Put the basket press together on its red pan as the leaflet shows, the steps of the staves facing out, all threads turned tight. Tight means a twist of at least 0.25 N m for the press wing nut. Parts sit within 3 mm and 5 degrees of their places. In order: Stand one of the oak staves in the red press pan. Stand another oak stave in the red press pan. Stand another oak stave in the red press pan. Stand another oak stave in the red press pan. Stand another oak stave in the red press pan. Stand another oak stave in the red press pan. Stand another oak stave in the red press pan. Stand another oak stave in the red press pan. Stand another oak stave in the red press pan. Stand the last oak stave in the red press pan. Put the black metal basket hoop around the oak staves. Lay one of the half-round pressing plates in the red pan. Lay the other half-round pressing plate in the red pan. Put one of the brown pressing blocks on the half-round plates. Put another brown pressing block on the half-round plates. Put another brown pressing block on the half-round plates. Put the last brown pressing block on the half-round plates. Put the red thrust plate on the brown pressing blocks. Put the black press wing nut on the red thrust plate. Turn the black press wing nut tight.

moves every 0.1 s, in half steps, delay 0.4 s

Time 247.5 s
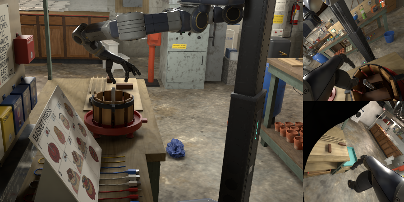C519 R552565731500600499417500555068t515527624i521576625m504645610r485629612l468613596e526541673 L468594590514599495405512472066t515468624i521420625m504355610r485371611l468387597e485532535

hold
Rt500499500i499502500m500499501
Rt500491502i499509502m499477513r500491505l501498501
Rt500477502i497519501m500431511r502456509l503478510
Rt500467499i495524498m501409482r504420485l508444504
Rt500470497i495520497m502426456r505426455l510431475
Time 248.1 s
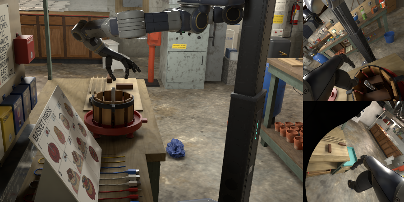C519 R552565731500600499417500555069t515527624i521576625m504645610r485629612l468613596e526541673 L468594590515599495405513472066t515469624i521420625m504355610r485371611l468387597e485532535

Ri498511497m501466458r504458448l507451456
Ri499504499l503481462
Rm501498493r500499489l500499484
Rm501500495r500500496l501500495
hold
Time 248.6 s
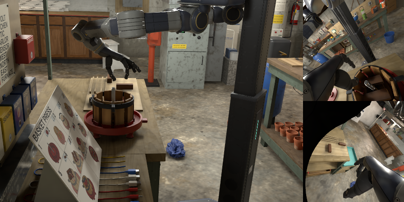C519 R552565731500600499417500555069t514491624i516605624m505545584r490541578l478540579e526541673 L468594590515599495405513472066t515469624i521420625m504355610r485371611l468387597e485532535

Rl501500498
hold
hold
hold
Rl500500499
hold
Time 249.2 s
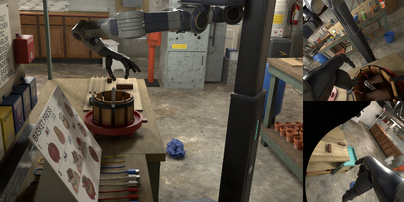C519 R552565731500600499417500555071t515488623i516605624m506544575r490540566l479539560e526541673 L468594590515599495405513472066t515469624i521420625m504355610r485371611l468387597e485532535

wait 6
L503498502e503524499
Le502538501
R503502502500498500500t500504501i499490501 L504492500500498500500e502530501
R506508509498488499500t500511501i499483501e498486515 L504466500500494500500e502484497
R510512518498478496500t501512501i500484501e498470529 L502444504499488502500e502444492
R515518525498472496500t500512500i500487500e499462539 L504452509501478503500e510452487
R516522528498468496500t500511500i500486500e503464546 L506468513501468503500e518478478
R515522530499466495500t500512500i500487500e505468545 L506476513501464503500e520490479
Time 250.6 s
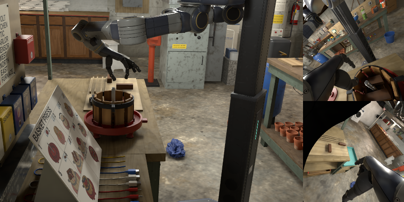C519 R552565731500600499416501554066t515491624i515599625m506544575r490540566l479539560e526540674 L468592590515599496405513471066t515469624i521420625m504355610r485371611l468387597e486535534

R514520527499464495500t500512500i500495500e508474545 L505480510500464504500e522492478
R514520527500464496500t500511500i500496500e508480545 L504482509500464504500e526490476
R514522527500466496500t500499500e510486541 L504482512501466505500e524494480
R516522528500466496500t501509499i502486498m500500498r500501498l500501499e512488538 L506480513502466504500e526508476
R516522528499466495500t500502500i500499500m500500499r500501500l500501500e510486534 L506480513501464503500
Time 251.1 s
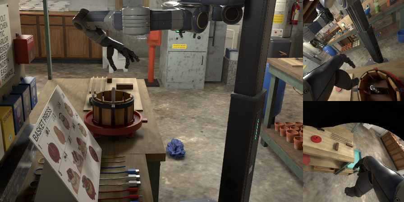C519 R555570738505600498404506527035t515510624i515576625m506544575r490540566l479539560e527531687 L468582593513599499416510447066t515469624i521420625m504355610r485371611l468387597e491527529

R514522527500466493500t500505500e514484534 L504480512498464503500
R514522527501466494500m500500501r500500501l500500501e511482528 L504480512498466503500
R514522527502466497500e513482529 L504482512500466504500
R514522527502466497500e512482526 L504482512500464504500
R515520525501466494500e512486523 L504480512498464503500
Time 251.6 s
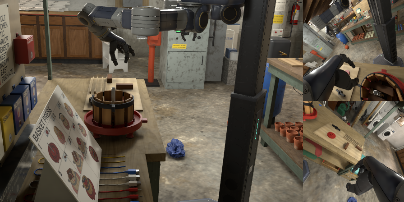C519 R558577745511599500401511494022t515519624i516569625m507544573r490541565l479540559e530527697 L469577596509600502438507422066t515469624i521419625m504355610r485371611l468387597e499526523

R515520525503466495500e513488524 L504480512498466503500
R514522527503464495500e515488525 L504482512498466503500
R514522527503464495500e514488523 L504482512498466503500
R515522525503466495500e514486520 L505482515498466503500
R513520524505468496500e514488520 L505480515498464503500
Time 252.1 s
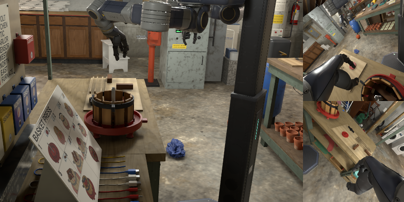C519 R562583753515599505409516463024t515520624i515573625m507544574r490541566l478539560e533522705 L469572600505600502467504406066t515469624i521419625m504355610r485371611l468387597e507521518

R511518521504472498500e511488516 L504480512498464503500e519484495
R510514515502480497500e509496512 L504482509499468502500e513502494
R508506507501490498500e504502505 L504486509499472502500e507504497
L503488507497478501500e501504498
R501498498
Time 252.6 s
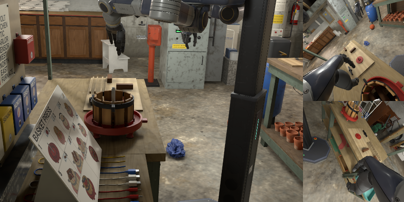C519 R564589761516598514426521436023t515520624i515573625m507544574r490541566l478539560e537519711 L469567603501600501500501400066t515469624i521419625m504355610r485371611l468387597e514514516

hold
hold
hold
hold
hold
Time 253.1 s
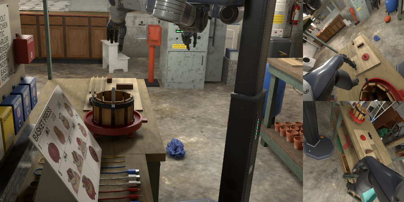C519 R565590762516597515431522431023t515520624i515573625m507544574r490541566l478539560e538519712 L469565605501600499519499402066t515469624i521419625m504355610r485371611l468387597e515515516

L501500498
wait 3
Le496510500
Le492528498
Le488544497
Le489534498
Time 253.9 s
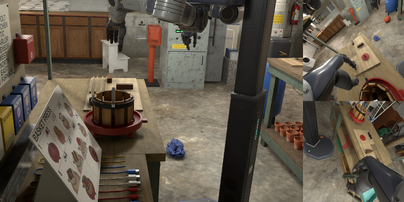C519 R565590762516597515431522432023t515520624i515573625m507544574r490541566l478539560e538519712 L469565605501600499518499402066t515469624i521419625m504355610r485371611l468387597e515515516

hold
hold
hold
B500500501
B500498507
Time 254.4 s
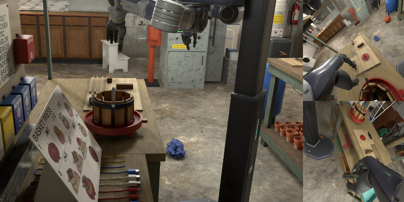C519 R565590762516597515431522432023t515520624i515573625m507544574r490541566l478539560e538519712 L469565605501600500518500402066t515469624i521419625m504355610r485371611l468387597e514522515

B501496517
B502493528
B503491538
B504488547
B504486556
B505485563
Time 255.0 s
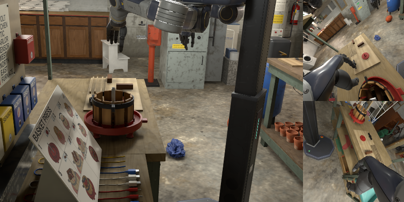C519 R559590762515597516434522428023t515520624i515573625m507544574r490541566l478539560e534519711 L470565601501600500523499403066t515469624i521419625m504355610r485371611l468387597e519522513

B506484569
B506483574
B506482577
B506481578
B506481578
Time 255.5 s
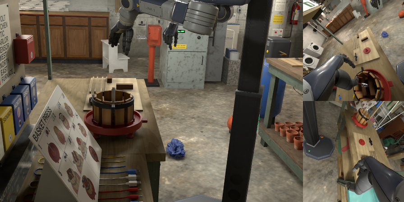C519 R530590760512597519451522416023t515520624i515573625m507544574r490541566l478539560e516519705 L478565583501600500544499410066t515469624i521419625m504355610r485371611l468387597e545522509

R503500502 B506482577
B506483574
B506483569
B505485564
B504487557
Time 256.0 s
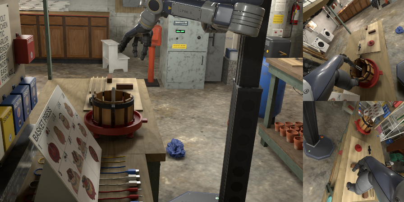C519 R492590748506597522478522405023t515520624i515573625m507544574r490541566l478539560e496519690 L495565563501600500568499427066t515469624i521419625m504355610r485371611l468387597e581522511

B503488548
B503490539
B502493529
B501496518
B501498508
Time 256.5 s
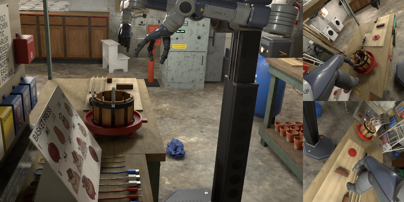C519 R466590730501597523501523403023t515520624i515573625m507544574r490541566l478539560e483519675 L511565552501600500583499444066t515469624i521419625m504355610r485371611l468387597e607522521

hold
hold
hold
hold
R503528502
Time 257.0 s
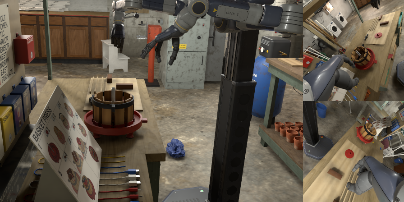C519 R460590725499597522507522403023t515520624i515573625m507544574r490541566l478539560e480519671 L516565549501600500586499450066t515469624i521419625m504355610r485371611l468387597e613522524

R502560501
R501584503
R501594503e493544515
R502598504
R502596501
R503598502
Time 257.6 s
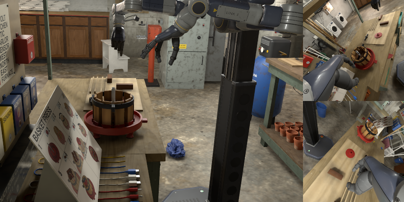C519 R460599725499597522506522403023t515520624i515573625m507544574r490541566l478539560e479526672 L516565549501600500586499449066t515469624i521419625m504355610r485371611l468387597e613522524

R502594501e501554522
R502580501e502540520
R502560501
R503532499499500502500
hold
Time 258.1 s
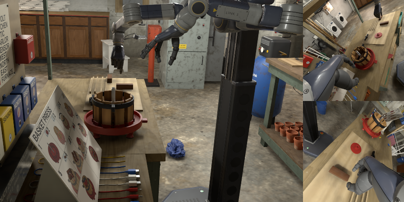C519 R460626725500597522507522403023t515520624i515573625m507544574r490541566l478539560e479540677 L516565549501600500586499449066t515469624i521419625m504355610r485371611l468387597e613522524

R502498501
hold
hold
hold
R500512500
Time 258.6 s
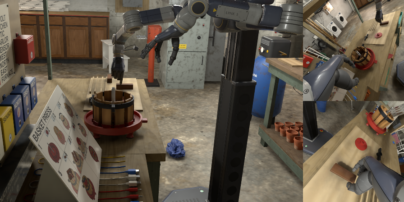C519 R460637725499598522506522403023t515520624i515573625m507544574r490541566l478539560e479545679 L516565549501600500586499449066t515469624i521419625m504355610r485371611l468387597e613522524

R500526500502500501500
R502530501
R502526501
R502516501
hold
hold
